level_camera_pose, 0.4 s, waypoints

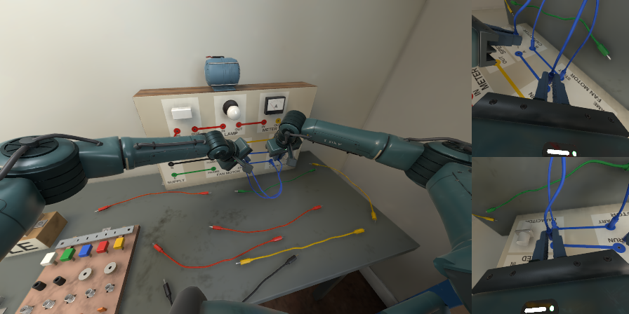R 168 363 517, 3 88 48, -96 17 -24, 10. L 37 357 485, 45 68 59, -74 65 -19, 10. Base. Head -14 35. Camera 492, 0 57 82, 100 0 0
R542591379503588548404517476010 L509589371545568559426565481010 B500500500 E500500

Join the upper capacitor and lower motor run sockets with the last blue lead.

R542591380503588548404517476000 L509589372545568558426565481000 E499500
